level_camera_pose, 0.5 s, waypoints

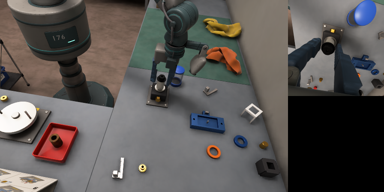R 119 489 488, 0 100 0, 98 0 -22, 43. Camera 1390, 5 77 64, 100 -6 0
R530622372500600500598500478043

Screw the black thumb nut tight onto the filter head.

R527622377500600500556500583043
